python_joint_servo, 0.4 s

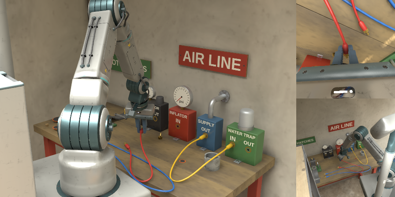R joints -46 42 -11 108 28 16 -26, 497 340 80, 22 18 -96, -62 78 0, 13. Torso joints 586. Camera -330 -740 660, 59 74 -31, 78 -62 0
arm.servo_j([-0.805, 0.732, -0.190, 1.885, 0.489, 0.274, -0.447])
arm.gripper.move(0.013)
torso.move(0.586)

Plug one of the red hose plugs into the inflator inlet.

arm.servo_j([-0.906, 0.834, -0.428, 1.731, 0.567, 0.409, -0.115])
arm.gripper.move(0.000)
